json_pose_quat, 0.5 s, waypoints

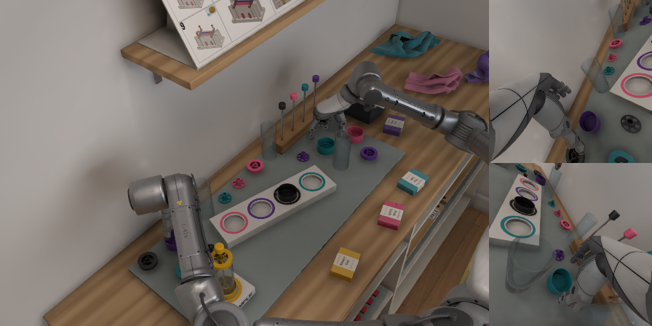R 684 -317 76, 0 0 -100, 76 65 0, 48, tips 11 7 134, 16 94 136, 7 47 80, -11 43 71. L 804 255 134, 0 0 -100, -77 64 -1, 104, tips 9 10 133, 25 -112 135, 7 -113 135, -11 -113 131. Base. Camera 92 701 1084, 50 -52 -69, -76 -64 -6
{"right": {"position": [0.684, -0.317, 0.076], "rotation": [0.002, 0.419, 0.908, -0.001], "gripper": 0.048, "thumb": [0.011, 0.007, 0.134], "index": [0.016, 0.094, 0.136], "middle": [0.007, 0.047, 0.080], "ring": [-0.011, 0.043, 0.071]}, "left": {"position": [0.804, 0.255, 0.134], "rotation": [0.001, -0.425, 0.905, -0.003], "gripper": 0.104, "thumb": [0.009, 0.010, 0.133], "index": [0.025, -0.112, 0.135], "middle": [0.007, -0.113, 0.135], "ring": [-0.011, -0.113, 0.131]}, "base": [0.000, 0.000, 0.000]}

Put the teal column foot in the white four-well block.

{"right": {"position": [0.685, -0.316, 0.063], "rotation": [0.003, 0.419, 0.908, -0.002], "thumb": [0.012, 0.007, 0.134], "index": [0.016, 0.095, 0.136], "ring": [-0.011, 0.044, 0.071]}}
